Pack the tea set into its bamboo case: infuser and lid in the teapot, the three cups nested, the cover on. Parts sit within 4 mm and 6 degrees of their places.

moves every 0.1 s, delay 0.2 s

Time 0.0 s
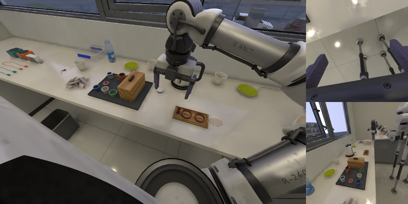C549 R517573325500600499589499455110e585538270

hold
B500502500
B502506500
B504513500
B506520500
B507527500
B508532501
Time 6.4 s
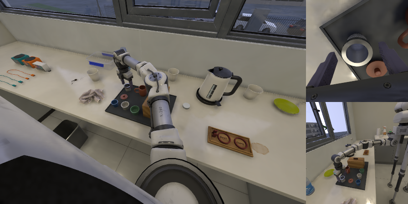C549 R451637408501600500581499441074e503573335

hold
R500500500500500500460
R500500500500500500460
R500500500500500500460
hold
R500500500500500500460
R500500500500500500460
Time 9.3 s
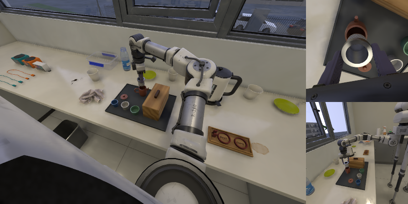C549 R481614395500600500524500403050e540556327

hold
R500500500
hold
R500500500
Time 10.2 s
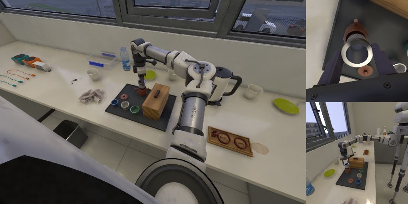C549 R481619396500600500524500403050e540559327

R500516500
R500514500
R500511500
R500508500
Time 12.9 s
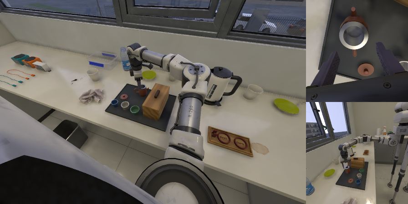C549 R471622393500600500521501402065e535560329

R450519487500503500500
R458522489500502500500
R470522492500502500500
R484518495
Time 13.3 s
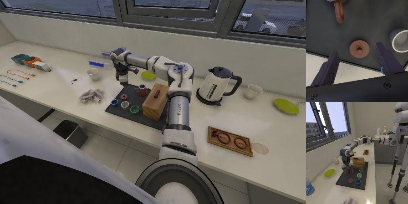C549 R451629388500600500518500402065e522563333

R494514498
R499507500
hold
hold
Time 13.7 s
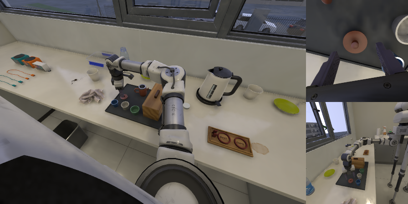C549 R446635387500600500516500401065e519566334

R501506502500500500472
R501513504499500500500
R501519503
R500519502
R500515500
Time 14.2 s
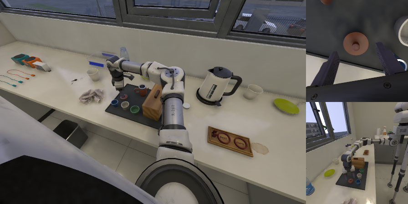C549 R447638388500600500516499401055e518569334

R500510500
R501505500
hold
hold
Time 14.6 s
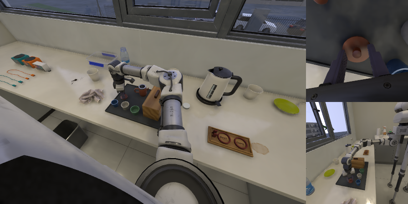C549 R447644388500600499516499401037e518571335

hold
R500500500500500500463
hold
hold
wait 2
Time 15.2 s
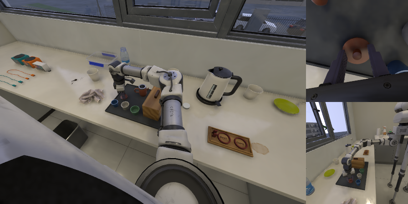C549 R447644388500600499516499401031e518571335

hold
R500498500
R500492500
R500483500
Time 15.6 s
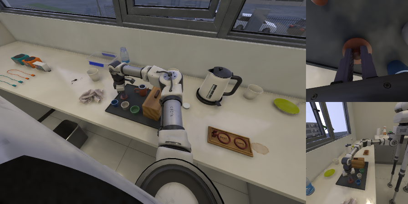C549 R447644388500600499516499401013e518571334

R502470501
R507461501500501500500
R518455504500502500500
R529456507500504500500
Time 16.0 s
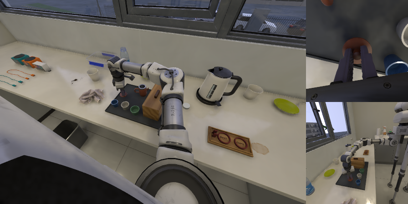C549 R448633388500600500516500401014e519566334

R541464511500506500500
R548473512500507500500
R551485512500507500500
R548493512500506500500
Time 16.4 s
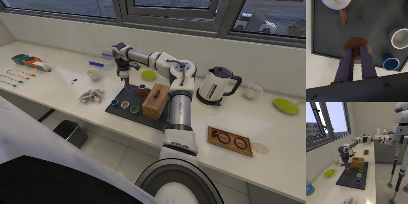C549 R463618392500600500509500400013e529558331

R540503510500505500500
R530508507500504500500
R517512504
R507512502500501499500
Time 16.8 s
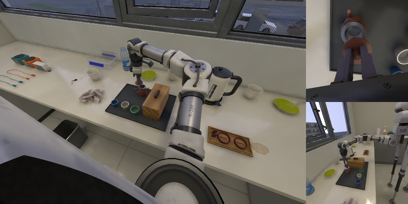C549 R479618396499600500502500400013e538558328

R501508501
hold
hold
R501504499
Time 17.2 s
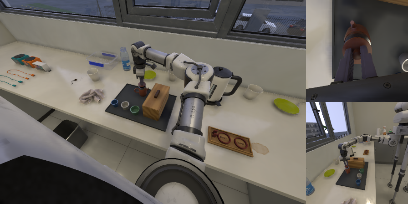C549 R481621396500600500501500400013e539559328

R501508499500500501500
R501510499
R500509499
R500507500
R500505500
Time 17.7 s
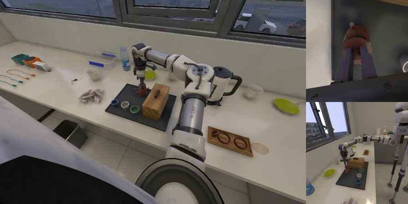C549 R481624396499600500501500400013e540561328

R500503500
hold
hold
R500500500
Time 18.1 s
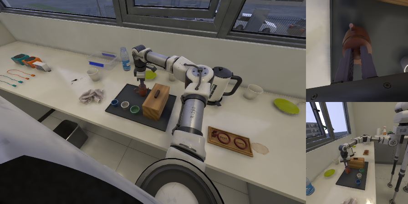C549 R481626396500600500501500400013e540562328

hold
hold
hold
R500500500500500500540
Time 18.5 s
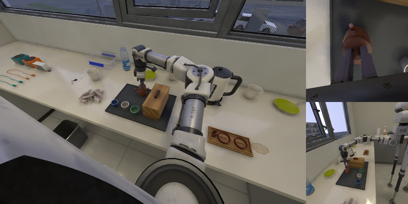C549 R481625396499600500501500400013e540562328

R500500500500500500540
R500500500500500500540
R500500500500500500540
R500500500500500500540
R500500500500500500540
R500500500500500500540
hold
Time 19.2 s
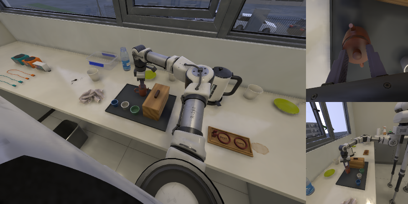C549 R481625396500600500501500400053e540562328

hold
hold
R500504500
R499512501
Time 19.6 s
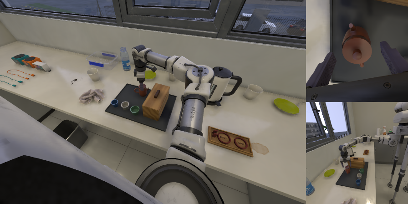C549 R481625396500600500501500400079e540562328

R499520501
R499523500500500499500
R500522500
R500517500
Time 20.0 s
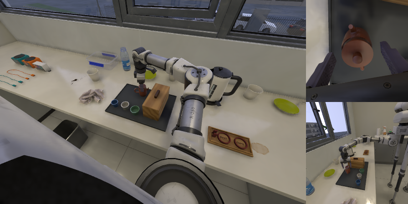C549 R481631396500600500501500400079e540565328

R501511500
R500505500
hold
hold
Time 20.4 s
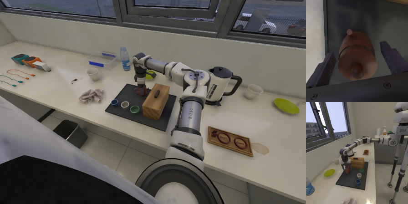C549 R481637396500600500501500400079e540567329

hold
R500500500500500500460
R500500500500500500460
R500500500500500500460
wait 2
R500500500500500500460
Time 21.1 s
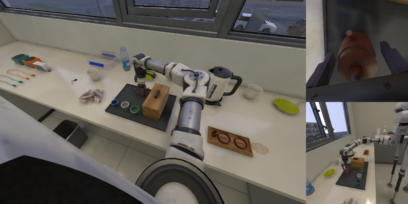C549 R481637396500600500501500400069e540567329

R500500500500500500490
R500500500500500500490
R500497500500500500490
R500489500
R500477500
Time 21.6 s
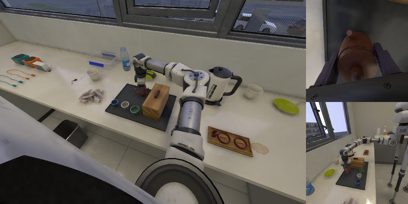C549 R481637396500600500501500400057e540567329

R500462500
R502451499
R505444496500501500500
R512444491
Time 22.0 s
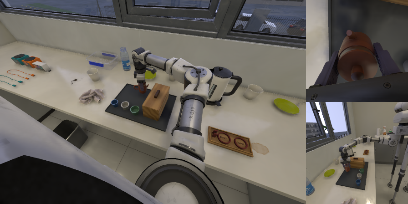C549 R481624396500600500501500400057e540561328

R522449483500502500500
R532458476500503500500
R540467471499504500500
R544476467499504500500
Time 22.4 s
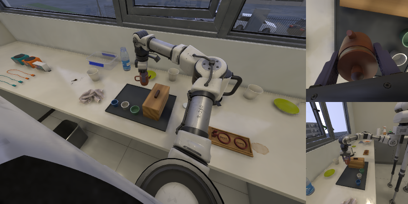C549 R489604390500600501498501400057e548550321

R547484465499504501500
R549491464500504500500
R549495463500504500500
R549499463499505500500
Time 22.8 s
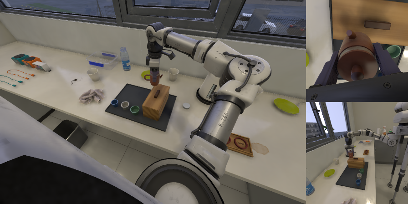C549 R507596376500600500493500400057e565544307

R549501463499505500500
R550504464499505500500
R549506464500504500500
R549508464500504500500
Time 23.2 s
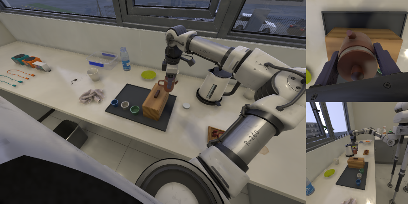C549 R529597360500600500485500401057e579544289

R548509464500504500500
R548511464499504500500
R548512464499504500500
R547513464500504500500
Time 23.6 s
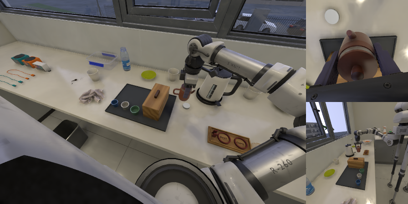C549 R546600347500600500481500402057e589547268

R547515464500504500500
R547516465500504500500
R547518466499505500500
R546519466499505500500
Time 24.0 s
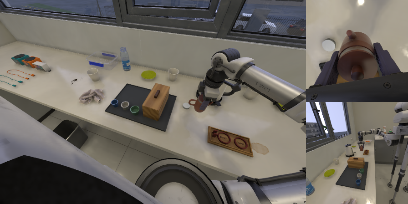C549 R565606333500600501475500403057e594552247

R545521466500504500500
R544523466500504499500
R543526467500504499500
R538527471500503500500
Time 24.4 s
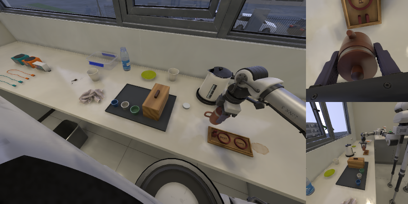C549 R583615319500600500469500405057e594558230

R531527477500502500500
R521525484499502500500
R511520492
R504514497
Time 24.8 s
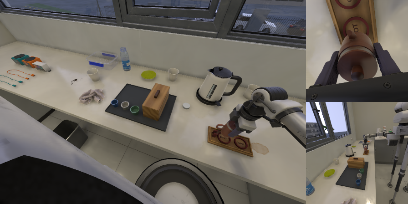C549 R596626310500600500466500406057e593564220

R500507500
hold
hold
R500499500
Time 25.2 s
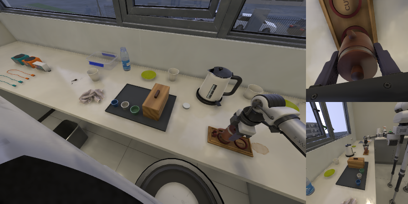C549 R597630309500600500465500406057e593566219

hold
R500502501
R500506503501500499500
R500509503
R500510502
R500509501
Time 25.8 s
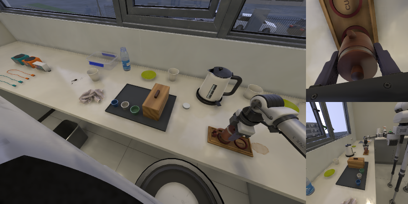C549 R597632310500600500465500406057e594567220

R500508500
R500506500
R500505500
hold
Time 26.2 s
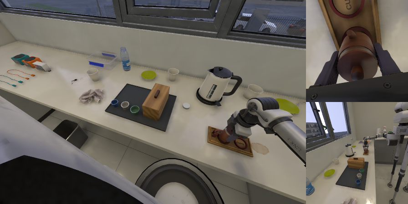C549 R597635310500600500465501406057e594569220

R500501500
hold
hold
R500500500500500500517
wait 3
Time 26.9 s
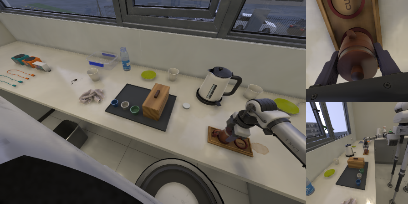C549 R597636310500600500465501406057e594569220

hold
hold
R500497500
R500489500
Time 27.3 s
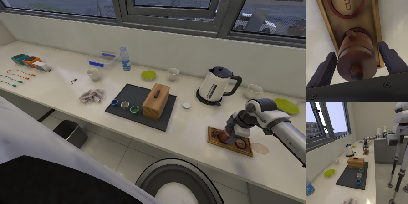C549 R597636310501600500465501406074e594569220

R500477500
R500463499
R497454500
R491451503
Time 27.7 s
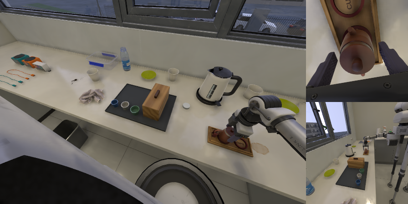C549 R597628310501600501465501406074e593565220

R480455508
R465462513
R453471517
R446479520
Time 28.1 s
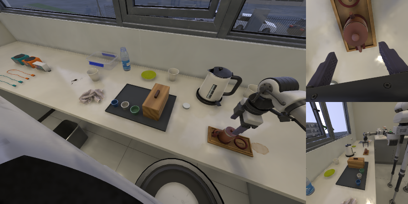C549 R589610313501600501465501406074e592555222

R444485521
R443490521500501501500
R442494521
R442497522
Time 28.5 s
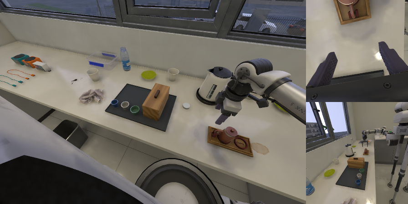C549 R564603322501600500465501406074e593548234

R442499522e500499549
R442500521e499504552
R442502521
R442504521
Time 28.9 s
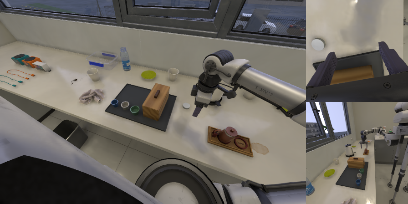C549 R544602329501600500465500407074e592547253

R441505521e487505559
R442506522e484512561
R442508522
R443509521
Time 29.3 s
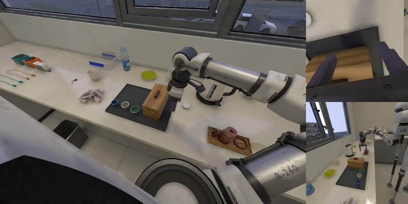C549 R521604338501600500465500406074e587547277

R443509521
R443511521
R443513521
R444515520
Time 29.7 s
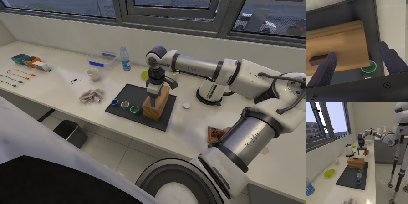C549 R498608346501600500464500407074e574546298

R444516521
R445518521
R446521520
R448524519
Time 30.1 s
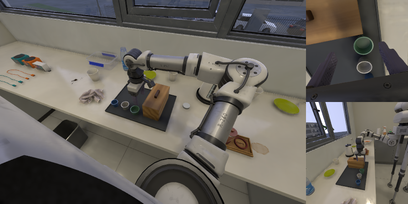C549 R475614355501600500464500407074e556548316

R453527517
R464529514
R476529509
R489523505
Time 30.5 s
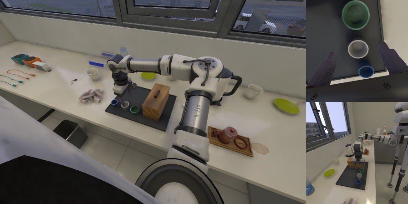C549 R457625361501600500465500407074e539555327

R497515502
R500507501
hold
hold
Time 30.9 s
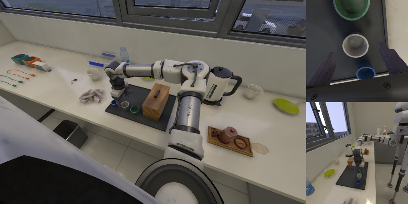C549 R454632363501600500464501407074e536558329

hold
R501506501
R502511503499500501500
R501516503
R501516502
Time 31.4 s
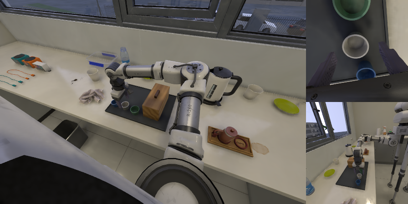C549 R454634363500600500465500407074e536560329

R500513500
R500509500
R500505500
hold
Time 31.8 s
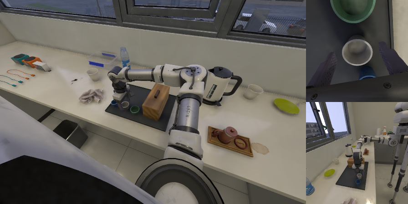C549 R454639364500600500464499407074e536563330

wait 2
R500500500500500500460
R500500500500500500460
R500500500500500500460
R500500500500500500460
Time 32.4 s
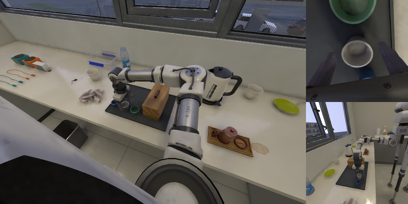C549 R454640364500600500464499407070e536563330

R500500500500500500460
R500500500500500500490
R500496500500500500490
R500490500500500500490
